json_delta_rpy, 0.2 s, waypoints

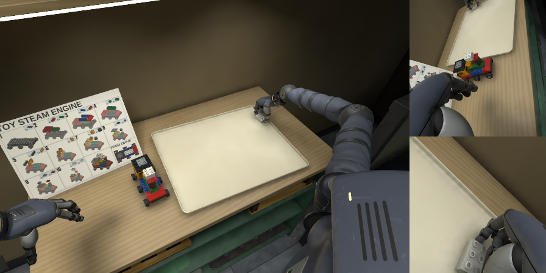R 393 -775 24, 0 0 -100, 88 -48 0, 30, tips 15 14 124, 15 76 126, 7 43 74, -10 40 66, -22 39 59. L 614 131 254, 0 0 -100, 8 100 0, 96, tips 15 12 123, 21 -106 124, 4 -106 125, -13 -107 122, -28 -104 102. Base. Camera 216 192 818, 32 -63 -71, -89 -46 2

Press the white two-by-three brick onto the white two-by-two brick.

{"right": {"position": {"x": 0.1, "y": 0.1, "z": -1.0}, "grip": 0.29, "thumb": {"thumb_x": 0.0, "thumb_y": -1.0, "thumb_z": 0.0}, "index": {"index_x": 0.0, "index_y": -6.0, "index_z": 0.0}, "middle": {"middle_x": 0.0, "middle_y": 0.0, "middle_z": 0.1}, "ring": {"ring_x": 0.0, "ring_y": 0.0, "ring_z": 0.1}, "little": {"little_x": 0.1, "little_y": 0.0, "little_z": 0.1}}, "left": {"position": {"x": 0.1, "y": 0.2, "z": -0.1}}}
